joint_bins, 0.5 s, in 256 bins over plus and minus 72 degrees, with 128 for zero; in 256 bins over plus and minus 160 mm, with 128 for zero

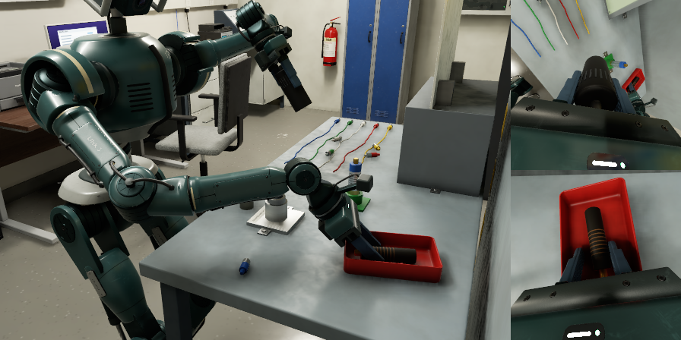R joints 59 17 -54 63 -139 55 18, 706 -101 20, 65 24 -73, 33 -94 -1, 42. L joints 115 65 -83 137 -94 91 128, 392 219 252, 57 -1 -82, 68 -56 48, 49. Torso joints 394. Base. Camera 845 -855 494, -43 82 -38, 89 46 -1

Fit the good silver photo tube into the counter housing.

134 134 130 153 132 148 135 102 128 128 128 128 128 128 128 83 128 128 128 128
